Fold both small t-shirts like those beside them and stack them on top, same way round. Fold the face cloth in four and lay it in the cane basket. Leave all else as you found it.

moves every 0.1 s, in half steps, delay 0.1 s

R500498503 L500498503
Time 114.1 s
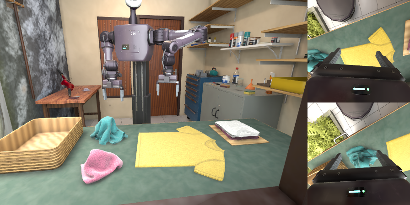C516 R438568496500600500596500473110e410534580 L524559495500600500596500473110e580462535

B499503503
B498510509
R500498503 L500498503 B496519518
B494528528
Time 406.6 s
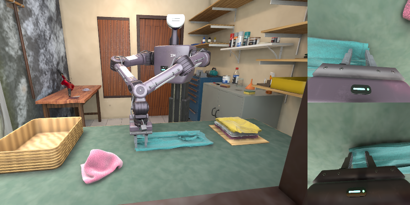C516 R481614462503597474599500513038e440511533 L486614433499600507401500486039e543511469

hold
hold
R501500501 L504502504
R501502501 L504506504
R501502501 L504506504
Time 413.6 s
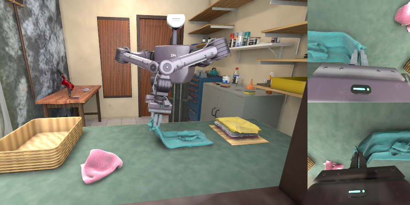C516 R502586465490596473598514512003e452497523 L506586436486599505402486486007e582491455

hold
hold
B498502500
B492510500
B483520500
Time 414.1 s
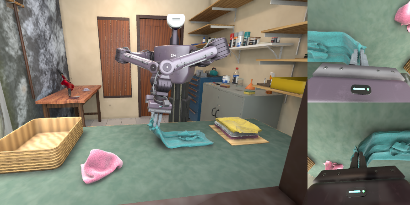C516 R502586465490596473598514512003e454497524 L506586436486599505402487486007e584490456

B474530500
B467538501
R511496503 B463544501
B461546501
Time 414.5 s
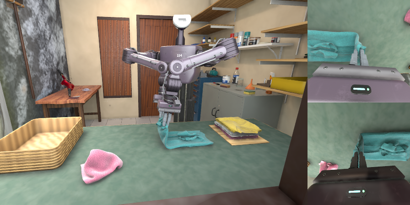C516 R521586468490596473598514512003e474497527 L525586440486599505402487486007e606490459

B462545501
B465542501
B470536500
R494500503 B476528500
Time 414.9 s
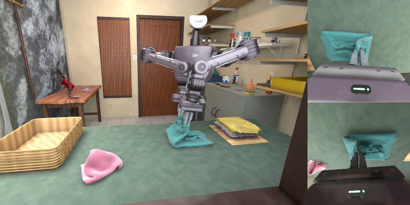C516 R548586472490596473598514512003e499497531 L551586443485599505402486485007e629491463

B484519500
B493509500
hold
hold
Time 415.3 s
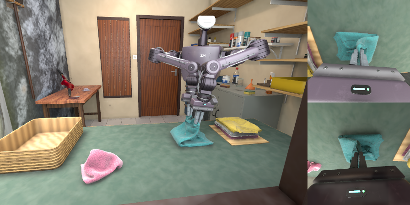C516 R556586474490596473598514512003e505497532 L560586445485599505402486486007e635491464

hold
hold
hold
hold
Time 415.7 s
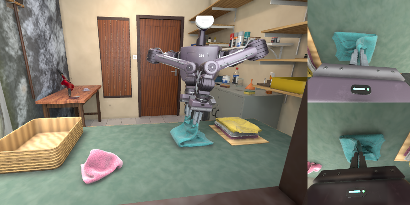C516 R555586473490596473598514512003e505497532 L559586444486599505402486486007e636490464

hold
hold
L497500503
L500498503
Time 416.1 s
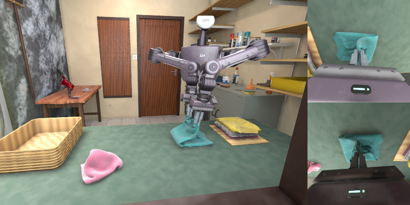C516 R556586473490596473598514512003e505497532 L560586444486599505402486486007e636491464

hold
hold
R503502503499500501500 L503502503500500503500
R507508502498500504500 L506508503498500504500
